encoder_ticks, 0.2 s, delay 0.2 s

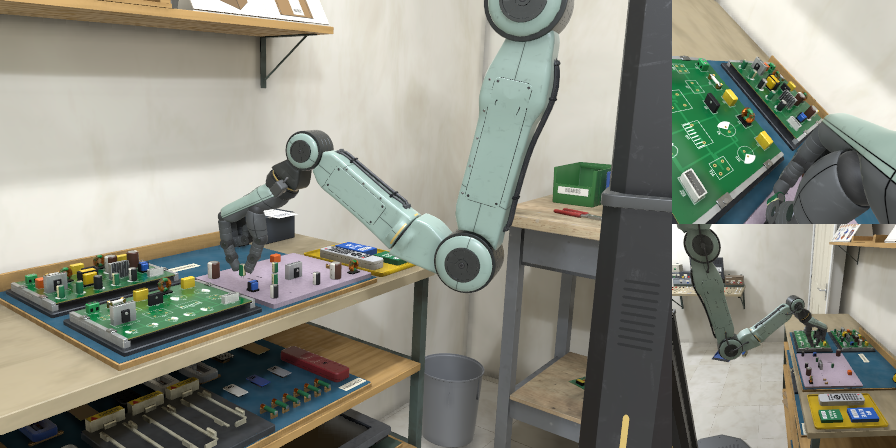R joints -4 4 121 1 -85 -3, 579 59 82, 6 -1 -100, 99 12 5, 1, tips 20 41 148, 22 68 150, 8 54 75, -14 51 68. Torso joints 678. Base. Camera -158 1022 418, 47 -86 -21, -87 -49 1
2002,2095,3425,2064,1080,2015,1,20,41,148,22,68,150,8,54,75,-14,51,68,678,0,0,2048

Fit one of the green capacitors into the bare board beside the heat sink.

1973,2154,3349,2273,1047,1758,0,21,50,146,24,58,147,8,54,75,-14,51,68,678,0,0,2048
